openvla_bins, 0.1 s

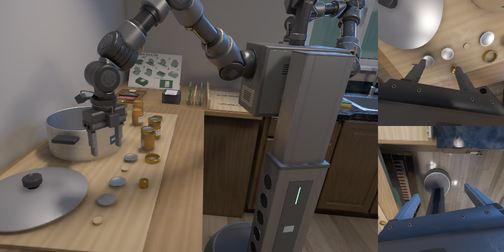R 518 -323 1350, -7 93 37, 98 -1 20, 110. L -242 61 742, -7 92 38, 61 -27 75, 72. Base. Camera 508, 7 -93 -37

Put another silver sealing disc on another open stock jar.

128 128 128 128 128 128 255 130 143 119 129 113 124 167 128 128 128
